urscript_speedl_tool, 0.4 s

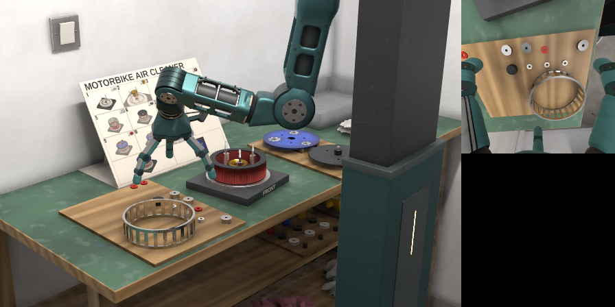R -137 620 1507, 0 100 1, 16 1 -99, 148, tips 0 -99 143, 86 50 143, -86 49 143. Base. Camera 1541, 0 36 93, 100 0 0

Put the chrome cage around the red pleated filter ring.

speedl(in_tool([-0.073, 0.161, 0.075, 0.00, 0.00, 0.04]), a=5)
rq_move(1)
set_thumb([0.000, 0.000, 0.000])
set_index([0.000, 0.000, 0.000])
set_middle([0.000, 0.000, 0.000])
set_base([0.000, 0.000, 0.000])
